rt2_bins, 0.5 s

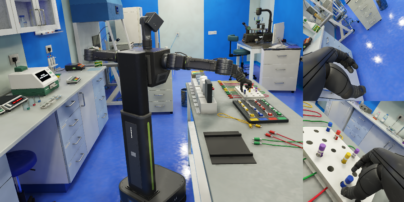R 549 -482 55, 21 10 -97, 85 -51 13, 23, tips 13 14 105, 12 64 105, 6 36 62, -8 34 55, -18 33 50. L 281 532 135, 0 1 -100, -67 -74 0, 36, tips 13 -15 105, 20 -64 105, 6 -64 105, -8 -34 55, -18 -33 50. Base. Camera -1220 -1184 614, 69 64 -32, 66 -75 -6

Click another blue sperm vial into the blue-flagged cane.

0 129 129 129 74 166 146 182 128 128 128 128 128 128 128 128 128 128 128 128 128 128 128 128 128 128 128 128 128 141 128 128 128 128 128 128 128 128 128 128 128 128 128 128 128 128 128 128
